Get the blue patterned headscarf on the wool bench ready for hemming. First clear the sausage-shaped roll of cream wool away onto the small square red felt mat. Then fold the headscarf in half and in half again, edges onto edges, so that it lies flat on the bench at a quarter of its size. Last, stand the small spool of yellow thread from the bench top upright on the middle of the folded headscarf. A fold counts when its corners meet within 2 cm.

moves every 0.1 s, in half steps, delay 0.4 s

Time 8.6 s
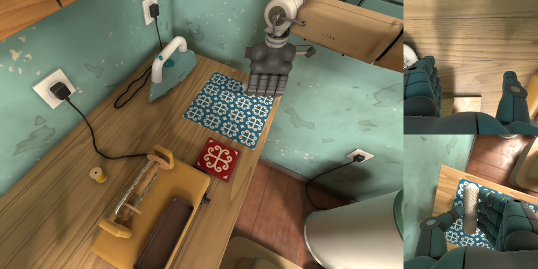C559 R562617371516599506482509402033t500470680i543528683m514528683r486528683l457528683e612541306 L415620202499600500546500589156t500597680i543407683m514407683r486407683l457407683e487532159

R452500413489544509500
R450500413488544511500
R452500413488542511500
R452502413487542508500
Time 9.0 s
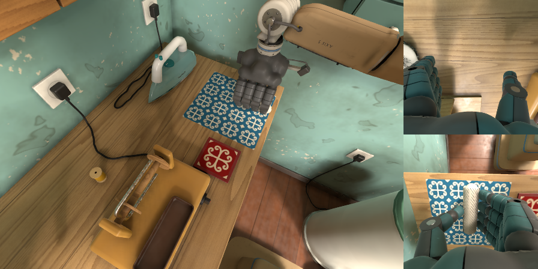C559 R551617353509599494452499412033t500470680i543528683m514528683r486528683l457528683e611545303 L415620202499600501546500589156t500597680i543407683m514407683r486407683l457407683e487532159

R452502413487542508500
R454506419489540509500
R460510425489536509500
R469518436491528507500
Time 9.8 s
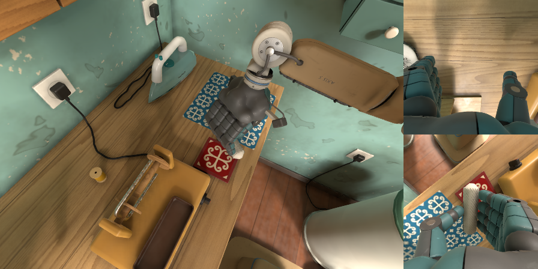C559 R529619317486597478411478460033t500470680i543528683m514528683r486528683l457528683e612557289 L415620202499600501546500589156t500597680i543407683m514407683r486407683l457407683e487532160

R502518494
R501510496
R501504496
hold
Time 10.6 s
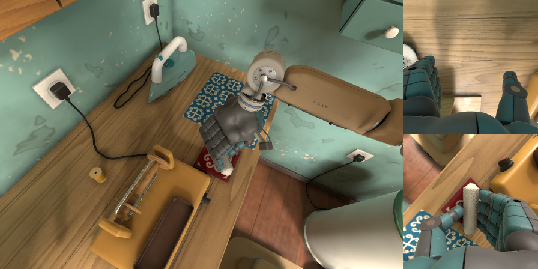C559 R524627310481595477408474471033t500470680i543528683m514528683r486528683l457528683e610561282 L415620202499600501546500589156t500597680i543407683m514407683r486407683l457407683e487532160

R501502496t500505499i500498499m500498499
Rt500502500i500499500m500499500r500499500l500499500
R501502496t500499500i500501500m500501500r500501500l500501500
Rt500499500i500502500m500502500r500502500l500502500
Rt500498500i500502500m500502500r500502500l500502500
Rt500497500i500503500m500503500r500503500l500503500
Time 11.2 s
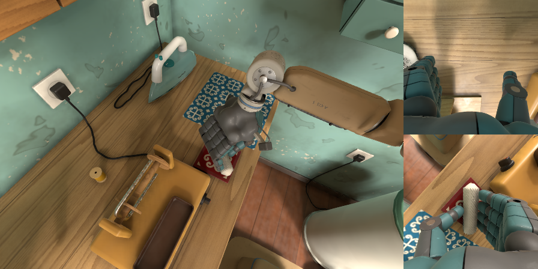C559 R525628310481595477408474471033t500469680i543528683m514528683r486528683l457528683e610561282 L415620202499600501546500589156t500597680i543407683m514407683r486407683l457407683e487532160

Rt500494500i500506500m500506500r500506500l500506500
Rt500493500i500506500m500506500r500506500l500506500
Rt500494500i500505500m500505500r500505500l500505500
hold
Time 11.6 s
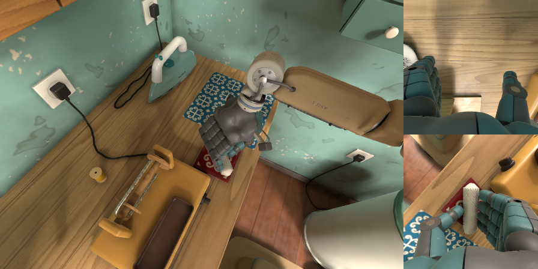C559 R525628310481595477408474471036t500468680i543530683m514530683r486530683l457530683e610561282 L415620202499600501546500589156t500597680i543407683m514407683r486407683l457407683e487532160

hold
hold
Rt500499500
hold
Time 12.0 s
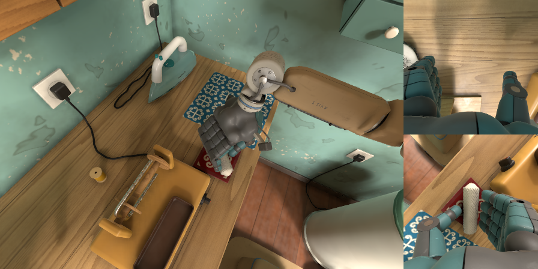C559 R524628310481595477408474471049t500462680i543536683m514536683r486536683l457536683e610561282 L415620202499600501546500589156t500597680i543407683m514407683r486407683l457407683e487532160

R501498496
R501492496
R503484497
R505474498
R507466498500498500500
R510462501502492501500
R516466508506484500500
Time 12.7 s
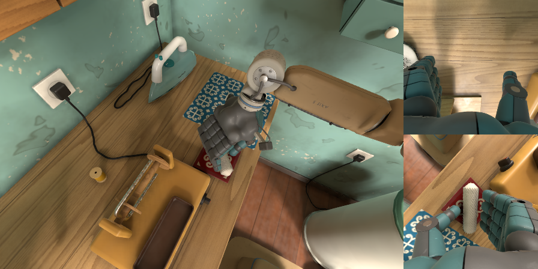C559 R524627310481595477408474471051t500460680i543537683m514537683r486537683l457537683e611561282 L415620202499600501546500589156t500597680i543407683m514407683r486407683l457407683e487532160

R519474513508474501500
R524484517510466501500
R526496522511458504500
R529504525514454503500
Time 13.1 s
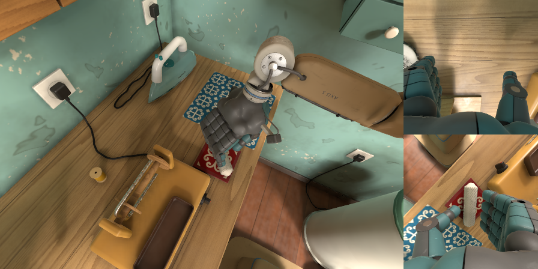C559 R526619311481596477409474467051t500460680i543537683m514537683r486537683l457537683e613560285 L415620202499600501546500589156t500597680i543407683m514407683r486407683l457407683e487532160

R533506528516452503500
R531506526516450503500
R533506526516450503500
R531506526516450503500
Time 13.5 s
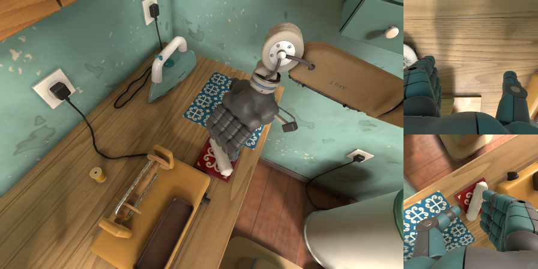C559 R531616315485597480420476445051t500460680i543537683m514537683r486537683l457537683e616557288 L415620202499600501546500589156t500597680i543407683m514407683r486407683l457407683e487532160

R531506526516450503500
R531506526516450503500
R531506526516450503500
R533506526516450503500
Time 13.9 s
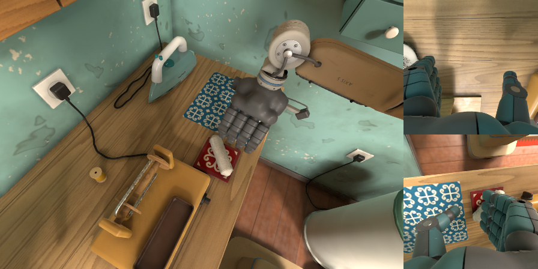C559 R538618323489599487451483414051t500460680i543537683m514537683r486537683l457537683e620555290 L415620202499600501546500589156t500597680i543407683m514407683r486407683l457407683e487532160

R533506526516450503500
R531506526518452504500
R533506526518452504500
R533508526515450505500
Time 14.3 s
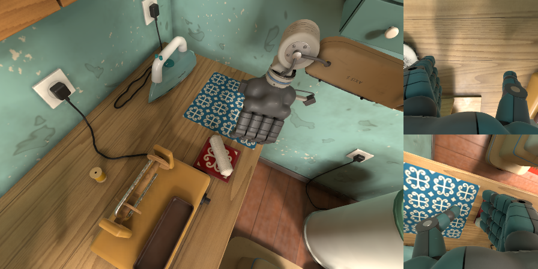C559 R545619329490599495488493401051t500460680i543537683m514537683r486537683l457537683e625554291 L415620202499600501546500589156t500597680i543407683m514407683r486407683l457407683e487532160

R533506528515450505500
R533506526516450503500
R533506526516450503500
R533506528516452503500
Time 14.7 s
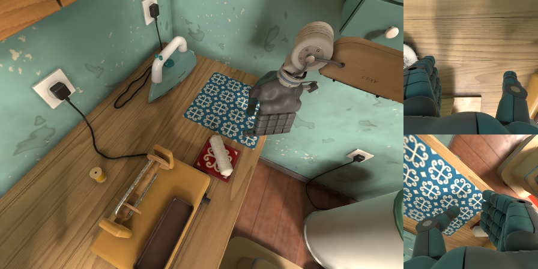C559 R552621336488599503526506404051t500460680i543537683m514537683r486537683l457537683e633551292 L415620202499600501546500589156t500597680i543407683m514407683r486407683l457407683e487532160

R533506526516452503500
R532506524515454505500
R528504522513460505500
R523504519512468502500
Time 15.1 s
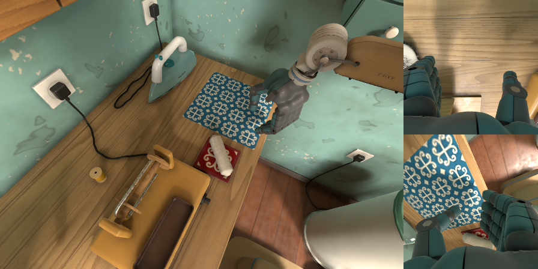C559 R558622342484598508556516419051t500460680i543537683m514537683r486537683l457537683e642546294 L415620202499600501546500589156t500597680i543407683m514407683r486407683l457407683e487532160

R516502510508476501500
R511502504504484501500
R506500502
hold
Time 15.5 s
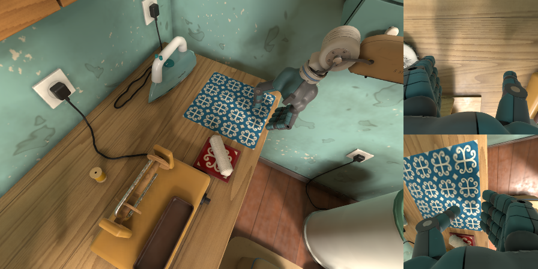C559 R565623349477597512581526447051t500460680i543537683m514537683r486537683l457537683e649541295 L415620201499600501546500589156t500597680i543407683m514407683r486407683l457407683e487531160

hold
R501498496 L508498494
hold
hold
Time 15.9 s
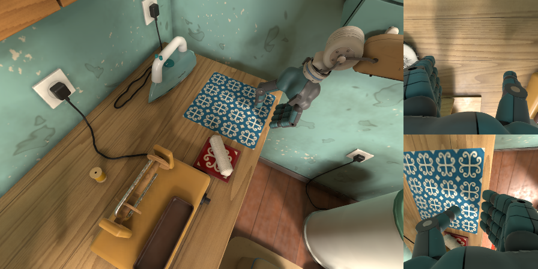C559 R567624351475596512586527457051t500460680i543537683m514537683r486537683l457537683e651539295 L415620202499600501546500589156t500597680i543407683m514407683r486407683l457407683e487531160

R506508494503500503500t500497500i500503500m500503500r500503500l500503500
R511518491506500508500t500495500i500505500m500505500r500505500l500505500
R518530489506500513500
R521536488507500515500
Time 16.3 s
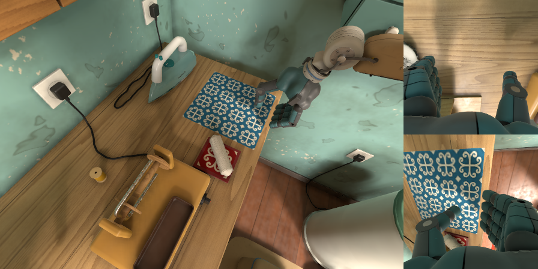C559 R567624350475596512586527456051t500460680i543537683m514537683r486537683l457537683e651539295 L415620202499600501546500589156t500597680i543407683m514407683r486407683l457407683e486531160

R521540488508500513500
R514536490506500508500
R506528494503500503500
R501520496
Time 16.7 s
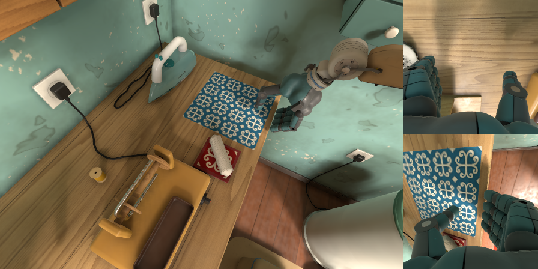C559 R569627350470594514584533458058t500457680i543541683m514541683r486541683l457541683e655540292 L415620202499600501546500589156t500597680i543407683m514407683r486407683l457407683e486531160

R499510496
R501504496
hold
hold
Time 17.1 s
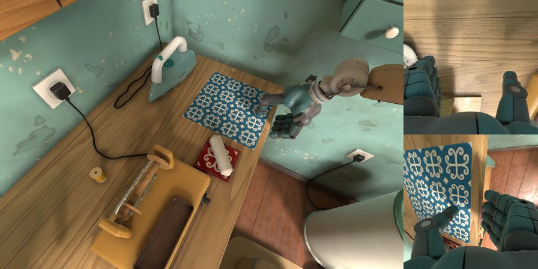C559 R571636348464591518582541459060t500456680i543542683m514542683r486542683l457542683e657543287 L415620202499600501546500589156t500597680i543407683m514407683r486407683l457407683e486531160

R501500496
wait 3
R501500496
hold
R501502496
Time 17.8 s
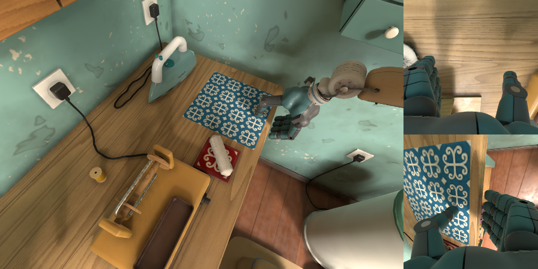C559 R571637348464591518582540459060t500456680i543542683m514542683r486542683l457542683e657544286 L415620202499600501546500589156t500597680i543407683m514407683r486407683l457407683e486531160

hold
hold
R499500497
hold
R501500496
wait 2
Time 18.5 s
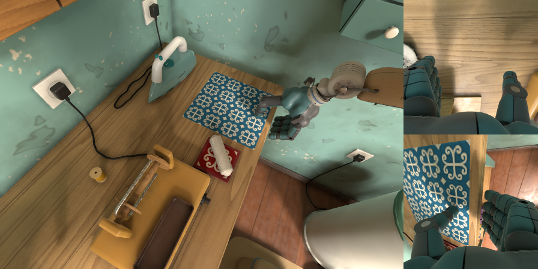C559 R571637348464591518582540459060t500456680i543542683m514542683r486542683l457542683e656545286 L415620202499600501546500589156t500597680i543407683m514407683r486407683l457407683e486531160

hold
hold
R501502498
hold
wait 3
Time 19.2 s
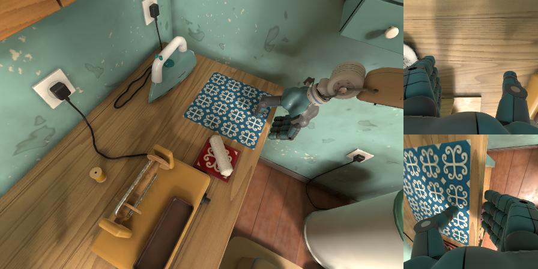C559 R571638348464591518582540459060t500456680i543542683m514542683r486542683l457542683e656545286 L415620202499600501546500589156t500597680i543407683m514407683r486407683l457407683e486531160

hold
R501502496
Rt500499500
hold
Rt500499501
Rt500499501
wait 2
Rt500502500
R503500497t500508499i500497500m500497500r500497500l500497500
R506500496t500505499i500496500m500496500r500496500l500496500
R508498496t500505499i500498500m500498500r500498500l500498500
R508498494t500502500i500499500m500499500r500499500l500499500
hold
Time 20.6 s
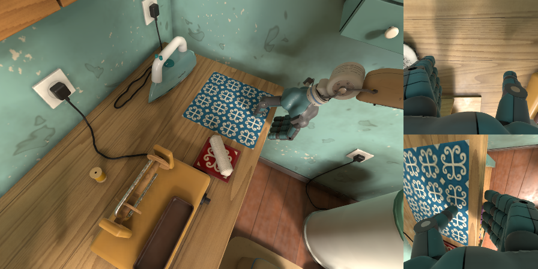C559 R571638349464591518582541459062t500454681i543542683m514542683r486542683l457542683e656545286 L415620202499600501546500589156t500597680i543407683m514407683r486407683l457407683e486531160

R504498495t500506499i500497500m500497500r500497500l500497500
R506498494t500502500i500498500m500498500r500498500l500498500
R506498494t500504500i500496500m500496500r500496500l500496500
R506496496t500504500i500496500m500496500r500496500l500496500
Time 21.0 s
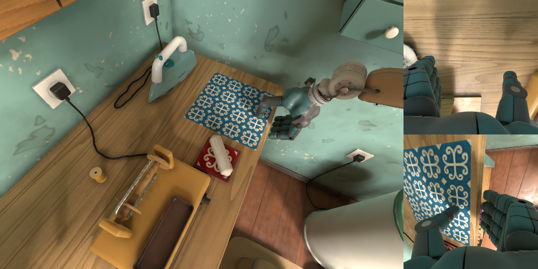C559 R572638348464591518582541459055t500458680i543539683m514539683r486539683l457539683e657544286 L415620202499600501546500589156t500597680i543407683m514407683r486407683l457407683e486531160

R504496495i500496500m500496500r500496500l500496500
R504498495t500504500i500496500m500496500r500496500l500496500
R506498496t500504500i500496500m500496500r500496500l500496500
R506498494t500504500i500496500m500496500r500496500l500496500
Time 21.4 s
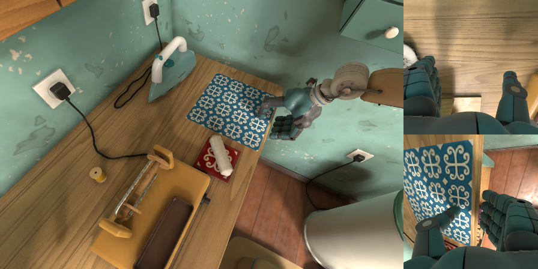C559 R573637348464591518582540459050t500461680i543536683m514536683r486536683l457536683e658544285 L415620202499600501546500589156t500597680i543407683m514407683r486407683l457407683e486531160

R506498494t500504500i500496500m500496500r500496500l500496500
R506498494t500504500i500496500m500496500r500496500l500496500
R505496493t500504500i500496500m500496500r500496500l500496500
R504496495i500496500m500496500r500496500l500496500
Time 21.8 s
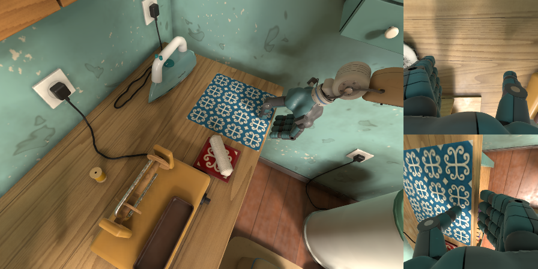C559 R574637348464591518582540459042t500464680i543532683m514532683r486532683l457532683e659543285 L415620202499600501546500589156t500597680i543407683m514407683r486407683l457407683e486531160

R504498495t500504500i500496500m500496500r500496500l500496500
Ri500496500m500496500r500496500l500496500
Rt500504500
hold
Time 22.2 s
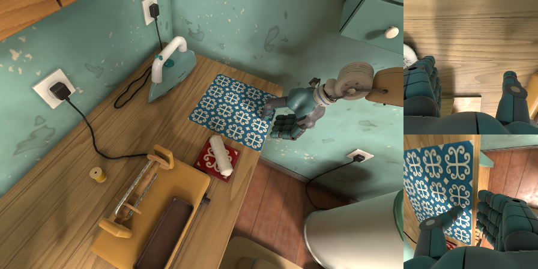C559 R575636347464591518582540459032t500468680i543526683m514526683r486526683l457526683e660542285 L415620202499600501546500589156t500597680i543407683m514407683r486407683l457407683e486531160

Rt500501500i500501500m500501500r500501500l500501500
Rt500505499i500498500m500498500r500498500l500498500
R503494497t500502500i500500501m500500501r500500501l500500501
R503490499t500500501i500501500m500501500r500501500l500501500
R498492499i500502500m500502500r500502500l500502500
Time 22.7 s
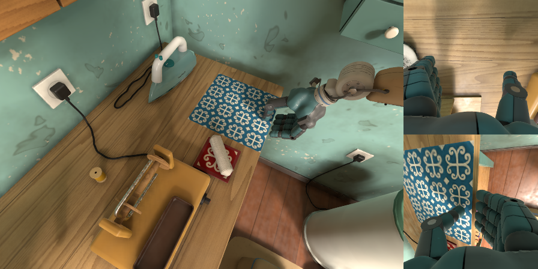C559 R575636347464591518582541459024t500472680i543522683m514522683r486522683l457522683e660542285 L415620202499600501546500589156t500597680i543407683m514407683r486407683l457407683e486531160

R496498499t500497501i500504500m500504500r500504500l500504500
R494500500t500496500i500505500m500505500r500505500l500505500
R496502501t500497500
R496502499t500495500i500505500m500505500r500505500l500505500
R496502499t500497500i500503500m500503500r500503500l500503500
